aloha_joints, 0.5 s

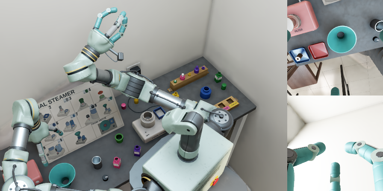R joints 96 -15 -41 70 33 139 3, 451 -117 726, 3 -90 43, 77 -25 -59, 36, tips 0 -26 146, 22 13 147, -22 13 147. L joints 111 46 -96 91 -118 123 -87, 515 289 284, 0 0 -100, 0 -100 0, 142, tips 0 82 147, 71 -41 147, -71 -41 147. Torso joints 401. Base. Camera -239 459 1378, 45 -45 -77, -72 -70 -2
[1.939, 0.809, -1.671, 1.593, -2.060, 2.146, -1.523, 1.00, 0.000, 0.082, 0.147, 0.071, -0.041, 0.147, -0.071, -0.041, 0.147, 1.671, -0.269, -0.724, 1.230, 0.574, 2.422, 0.050, 0.25, 0.000, -0.026, 0.146, 0.022, 0.013, 0.147, -0.022, 0.013, 0.147, 0.401, 0.000, 0.000, 0.000]

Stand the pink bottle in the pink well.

[1.939, 0.808, -1.671, 1.593, -2.060, 2.146, -1.522, 1.00, 0.000, 0.082, 0.147, 0.071, -0.041, 0.147, -0.071, -0.041, 0.147, 1.645, -0.165, -0.795, 1.268, 0.374, 2.380, 0.135, 0.25, 0.000, -0.026, 0.146, 0.023, 0.013, 0.146, -0.023, 0.013, 0.146, 0.401, 0.000, 0.000, 0.000]
